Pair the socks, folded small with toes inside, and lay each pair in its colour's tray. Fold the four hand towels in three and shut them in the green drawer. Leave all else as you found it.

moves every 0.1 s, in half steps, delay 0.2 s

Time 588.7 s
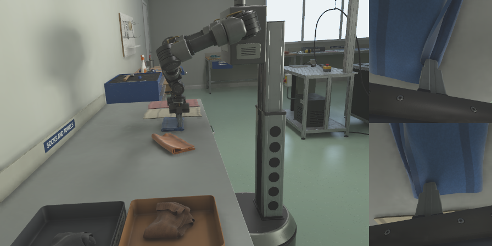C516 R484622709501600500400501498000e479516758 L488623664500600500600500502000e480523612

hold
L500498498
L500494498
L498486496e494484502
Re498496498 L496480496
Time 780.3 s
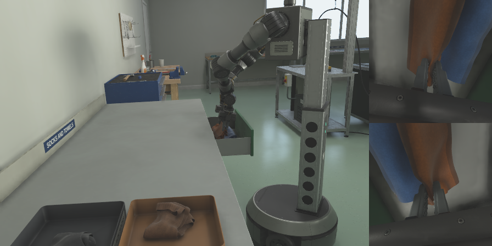C516 R559658783481598498402481498012e611545804 L560658739481598501598519501010e551548698

R522514501502500492500 L523514500498500489500
R522514501502500492500 L523512500498500489500
R521514499501500490500 L519512500499500491500
R519512500501502490500 L519512500499500491500
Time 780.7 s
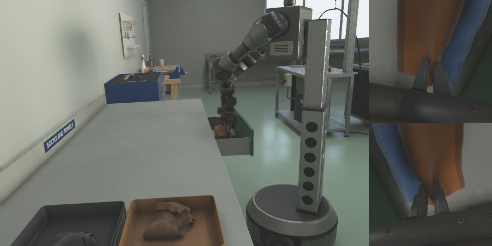C516 R564660783487599499401487498011e611546802 L565661740488599500599512501010e553550698

R513508499 L513510499
R506504499501500497500 L506504499
hold
R501500502
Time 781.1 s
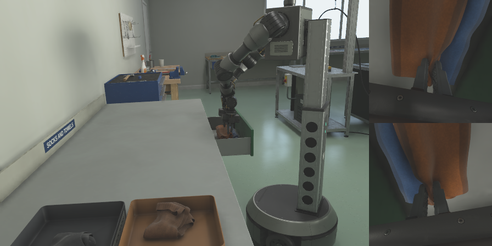C516 R568663783493600500400493499011e611548800 L568663740493600499600507501010e555552698

hold
R500506500 L500506500
R501516502 L500516500501500497500
R503524501501500497500 L502524499
R503526501 L502526499501500497500
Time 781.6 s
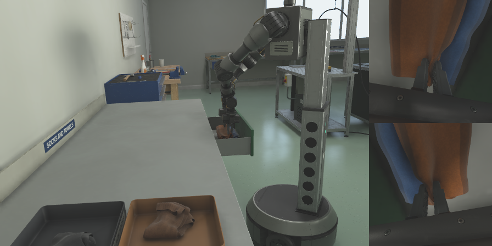C516 R568663783493600500400493499011e611548799 L568663740493600499600507501010e555552698

R503522501501500497500 L502522499501500497500
hold
hold
hold
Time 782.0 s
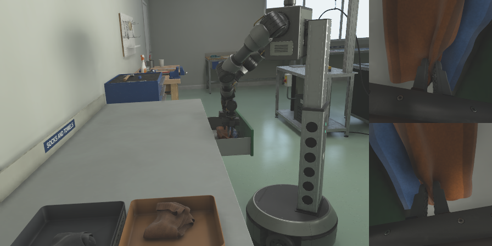C516 R568668783494600500400494499011e611551794 L569668740495600500600505501010e558554698

hold
hold
R502506503
L499504498
hold
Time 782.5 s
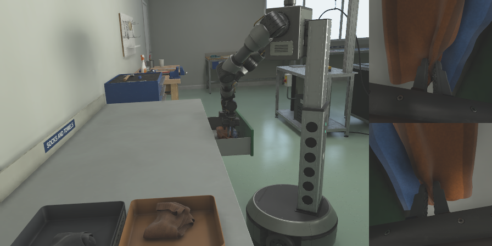C516 R568668783494600500400494498011e611551794 L569668740495600500600505501010e558555698

R502504503502500499510 L502506499499500498510
R507504503502500499507 L503504498499500498507
R508506502502500499506 L506504499500500500511
R510504501 L507502500
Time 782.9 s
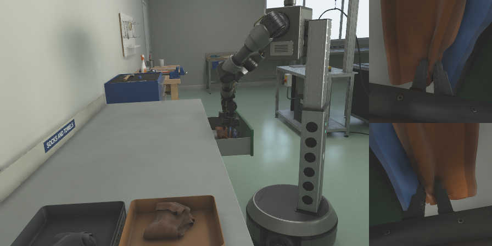C516 R568668783494600500400494498021e611552793 L569669740495600500600505501019e558555698

R511502503500500500507 L509502499500500500513
R511500503 L511502498
R510502501499500498507 L509502499499500498507
R510506501 L509504499
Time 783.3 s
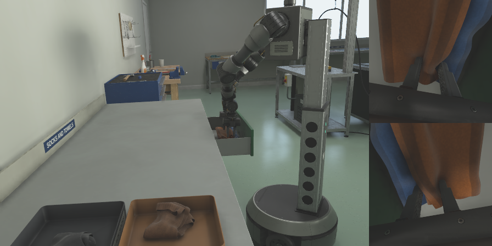C516 R570668783494600500400494498031e612552795 L570669740495600501600505501030e559555698

R510506501502500499507 L509504499500500500507
R510506501 L511504498
R510504501 L509504499
R508506502
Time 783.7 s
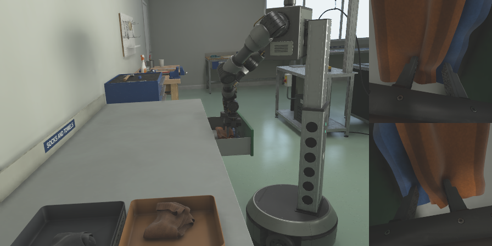C516 R571669783494600500400494498045e613552796 L572669740495600501600505501044e559556698

R505506501499500498500 L504506500
L502504499
hold
hold
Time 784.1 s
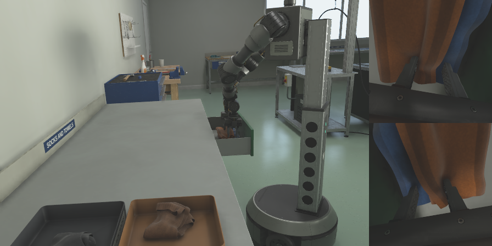C516 R572669783494600500400494498045e613552797 L573669740495600501600505501044e560556698

R505496501501502497500 L502494499498498497500
R505488501500502493492 L501486497497498495493
R501490502 L496486498499500494500
R496494500500500493485 L495494499499500494488
R495498499500500493500 L493498500499500494500
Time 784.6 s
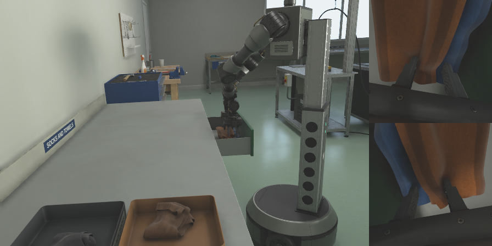C516 R572668783496600500400496499045e613551798 L573668740496600500600504502042e559555698

R492498498501500495493 L493500500500500496493
R493500500501500497500 L490500499
R491500501499500498492 L491500501501500497492
R491502501 L491500501
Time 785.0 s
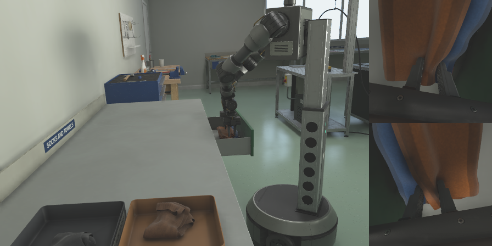C516 R571667783500600500400500499024e611551794 L572667740500600499600500501024e557554698

R492502498500500500491 L493500500500498500491
R493502500500500500491 L492500498501500502491
R494500501500500500492 L493502500500500500493
R496500500500500500493 L495502499500500500493
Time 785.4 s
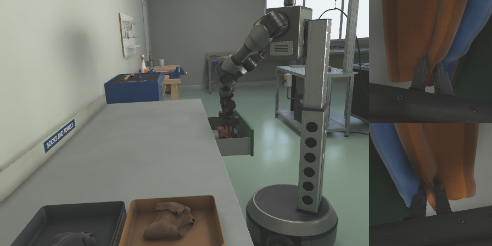C516 R570667783501600500400501499015e610551791 L570667740501600499600499502013e557554697

R498502501501500502493 L500502500498500501494
R500502500501500502493 L500500500498500501494
R500502500500500500493 L500500500500500500494
hold
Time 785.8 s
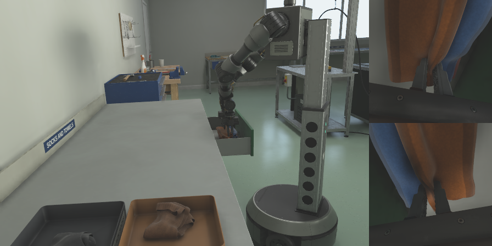C516 R569667783501600500400501499014e609551790 L569667740500600499600500502012e557554697

hold
hold
hold
hold
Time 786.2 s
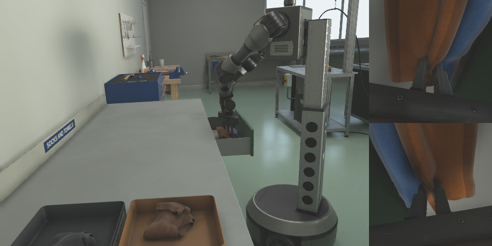C516 R569667783501600500400501498014e609551790 L569667740501600500600499502012e556554697

hold
Re510512501
Re517520501
Re522522501
Re519520500
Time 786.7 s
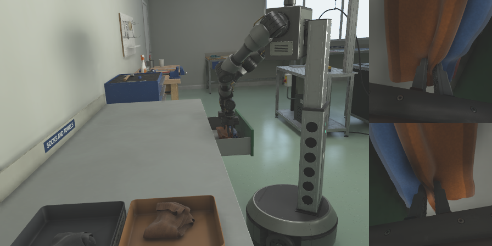C516 R569667783501600500400501498014e610552790 L569667740501600500600499502012e556554697

Re519518500
Re520518502
Re522520501
Re524520502
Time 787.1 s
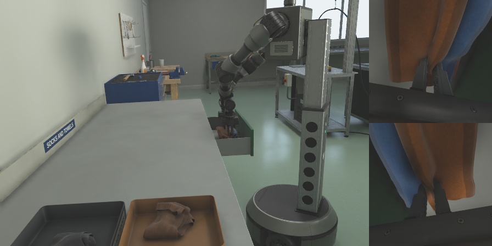C516 R569667783501600500400501498014e613556790 L569667740501600500600499502012e556554697

Re524520502
Re526522501
Re528524500
Re530526496
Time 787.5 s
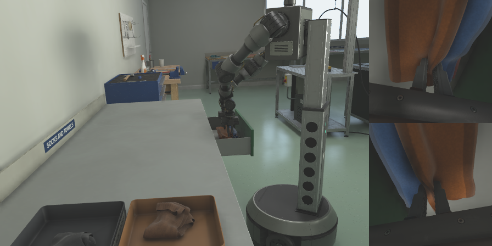C516 R569667783501600500400501498014e617560790 L569667740501600500600499502012e556554697

Re532526495
Re533526492
Re533528489
Re533528485
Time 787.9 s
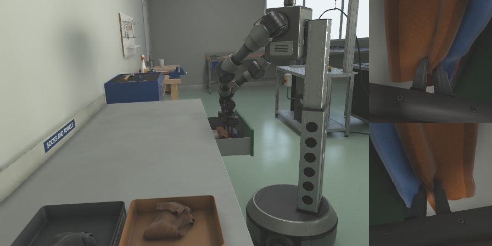C516 R569667783501600500400501498014e623565789 L569667740501600500600499502012e556554697

Re533528480
R497500499e532526476
Re530526473
Re529524471
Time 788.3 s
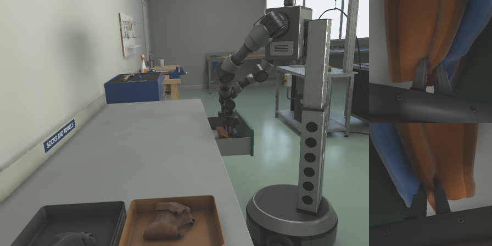C516 R569667783501600500400501498014e629570786 L569667740501600500600499502012e556554697

R498502501e525522468
Re523518468
R500500500502502499500e513512471 L499500498499500498500
R500494500503502493500e493498481 L499496498499500491500
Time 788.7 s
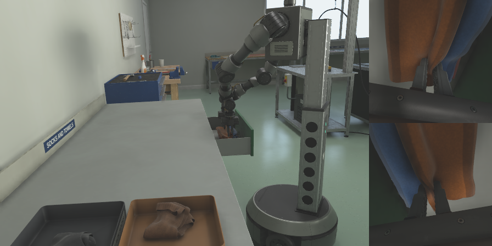C516 R569667783501600499400501498014e634575781 L569667740501600500600499502012e556554697

R496488500502500487500 L498490501501500486500
R496486500500500484500 L497488499501500483500
R498486501501500483500 L498486501501500483500
R497486499501500483500 L498486501500500484495
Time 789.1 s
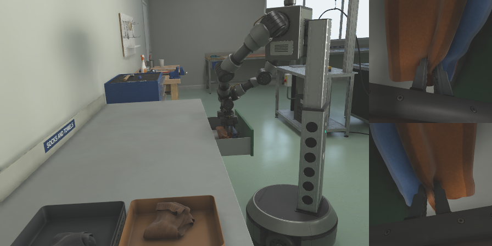C516 R569666783505600500400505499014e633575777 L569666739505600499600495502012e555553697

R498486501501500483500 L500486500500500484495
R498484501500500484500 L500486500500502484495
R497484499500500484500 L497484499501502483500
R497484499500500484500 L497484499501500483500
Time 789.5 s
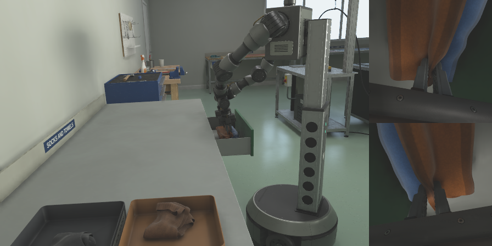C516 R568663783518598501402518499014e624570776 L569663740518598500598482502010e553552696

R499484498501500486500 L500488500500500484500
R500490500501500490500
hold
L500498500
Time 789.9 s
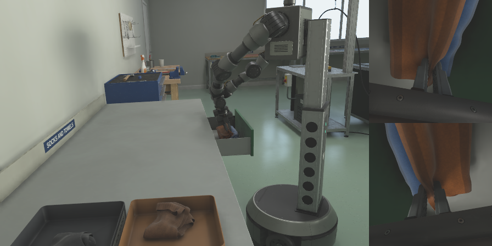C516 R568660783528596500404528499013e615562776 L568660740529596500596471501010e551550695

hold
R502498499500500500510 L500500500500500500512
R503498501500500500509 L504500500
R507498500500500500521 L507498500502500499522
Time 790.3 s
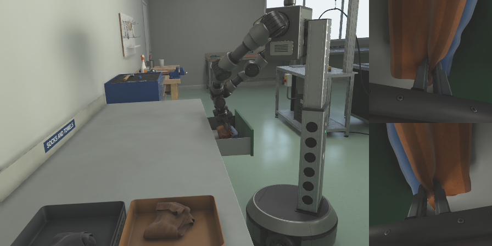C516 R567660783529596501404529499013e613560775 L568660740529596500596471501010e551550696

R510496501 L510494501
R513496499500500500523 L514492501500500500511
R513494499 L516492500
R518494499499500498512 L516494500500500500512
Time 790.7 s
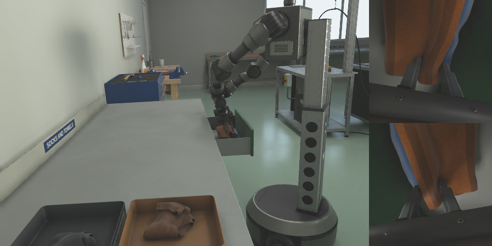C516 R569659783529596501404529499039e616563776 L570659740529596500596471501041e551550695

R517494501 L516494500
R516494500500500500506 L516494500500500500506
R513494499 L512494500
R510494501 L509496499
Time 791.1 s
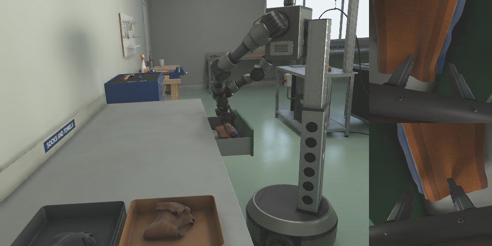C516 R572658783529596500404529499064e622568777 L573658740529596500596471501064e550550694

R507498500 L504498500
R503500501
hold
hold
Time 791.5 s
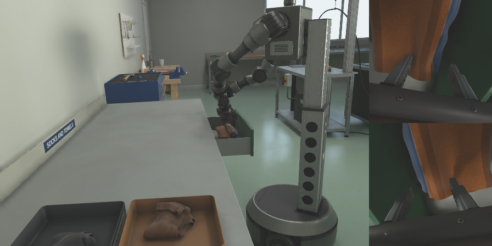C516 R574657783529596501404529499064e626571776 L574657740529596500596471501064e550550694

hold
R496488498500500504497 L495500503500500507484
R492476498499500510494 L488500507500498512467
R493468500498500513500 L487498510500498516500
